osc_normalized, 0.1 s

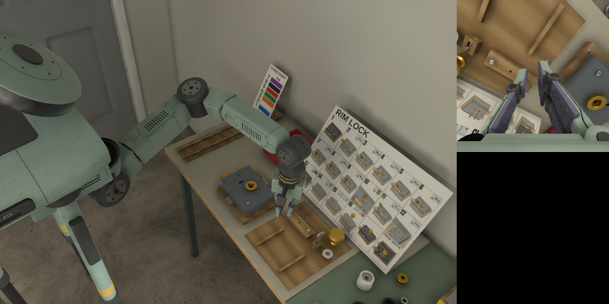R 619 -328 84, -1 0 -100, -48 88 1, 16. Base. Camera 21 -814 1106, 43 55 -72, 77 -63 -1

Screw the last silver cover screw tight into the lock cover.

[0.032, -0.071, -0.010, -0.003, -0.006, 0.333, 0.73, 0.000, 0.000, 0.000]
